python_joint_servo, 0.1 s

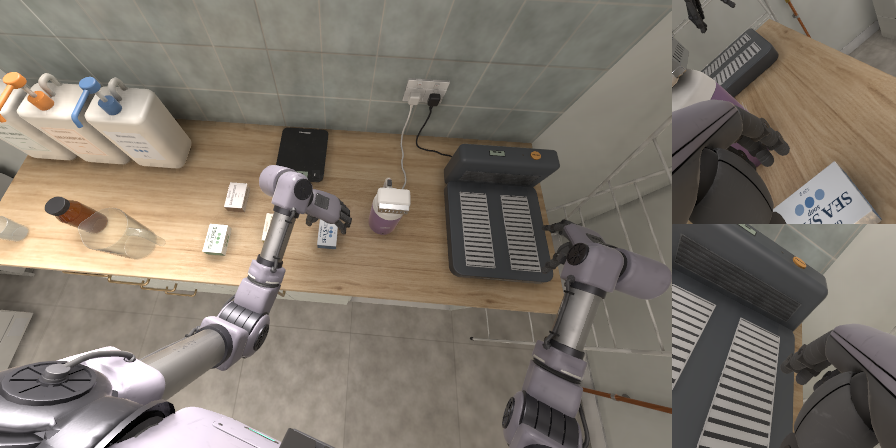R joints 22 23 85 23 -71 -2, 592 -424 139, 0 0 -100, 100 0 0, 96, tips 15 -12 123, 26 105 124, 5 106 125, -16 106 122, -40 102 103. L joints 13 -4 99 33 -101 -68, 464 146 83, 0 -1 -100, -21 98 -1, 88, tips 15 5 124, 25 -98 126, 5 -98 125, -15 -99 122, -38 -96 106. Torso joints 710. Base. Camera 212 20 817, 34 13 -93, 36 -93 0
right.servo_j([0.383, 0.396, 1.490, 0.407, -1.231, -0.033])
right.gripper.move(0.096)
right.move_thumb(0.015, -0.012, 0.123)
right.move_index(0.026, 0.105, 0.124)
right.move_middle(0.005, 0.106, 0.125)
right.move_ring(-0.016, 0.106, 0.122)
right.move_little(-0.040, 0.102, 0.103)
left.servo_j([0.221, -0.064, 1.735, 0.584, -1.757, -1.182])
left.gripper.move(0.088)
left.move_thumb(0.015, 0.005, 0.124)
left.move_index(0.025, -0.098, 0.126)
left.move_middle(0.005, -0.098, 0.125)
left.move_ring(-0.015, -0.099, 0.122)
left.move_little(-0.038, -0.096, 0.106)
torso.move(0.710)
base.move(0.000, 0.000, 0.000)

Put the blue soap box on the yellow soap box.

right.servo_j([0.384, 0.395, 1.488, 0.405, -1.234, -0.034])
left.servo_j([0.221, -0.063, 1.736, 0.586, -1.756, -1.182])
left.move_index(0.025, -0.098, 0.125)
left.move_middle(0.005, -0.099, 0.125)
left.move_ring(-0.016, -0.098, 0.122)
base.move(0.000, -0.002, 0.003)
